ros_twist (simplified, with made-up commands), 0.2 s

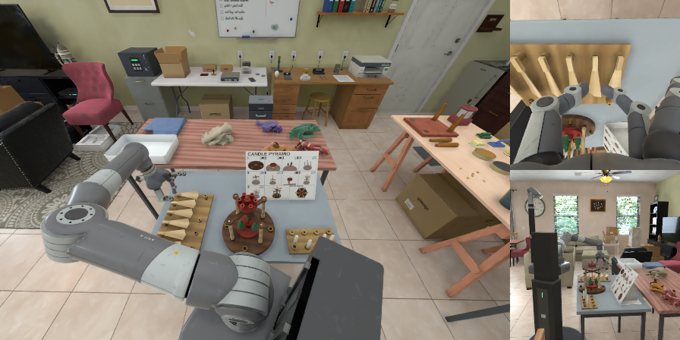R 636 -210 123, -17 -14 -97, 42 -91 6, 21, tips 0 -23 176, 30 125 157, 0 21 178, -30 124 157. Base. Head -61 44. Camera -20 86 863, 35 -62 -70, -87 -49 0

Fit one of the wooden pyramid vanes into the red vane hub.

twist: {linear: {x: 0.070, y: 0.017, z: -0.138}, angular: {x: -0.03, y: 0.04, z: 0.21}}
gripper: {position: 0.021}
thumb: {thumb_x: 0.000, thumb_y: 0.000, thumb_z: 0.000}
index: {index_x: 0.000, index_y: 0.000, index_z: 0.000}
middle: {middle_x: 0.000, middle_y: 0.000, middle_z: 0.000}
ring: {ring_x: 0.000, ring_y: 0.000, ring_z: 0.000}
cmd_vel: {linear: {x: 0.000, y: 0.000}, angular: {z: 0.00}}
head: {pan: 0.00, tilt: 0.00}
